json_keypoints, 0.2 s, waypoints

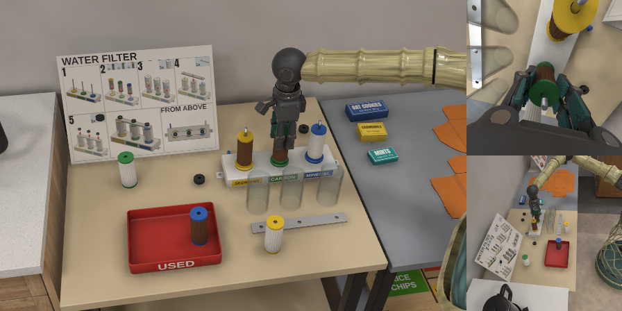R 716 -536 123, -1 0 -100, 75 -66 -1, 39. Camera 135 426 1132, 44 -57 -70, -78 -63 2
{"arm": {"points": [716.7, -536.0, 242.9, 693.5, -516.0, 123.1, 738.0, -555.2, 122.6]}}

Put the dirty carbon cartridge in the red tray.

{"arm": {"points": [716.5, -535.8, 275.1, 697.7, -519.5, 155.3, 733.9, -551.5, 155.0]}}
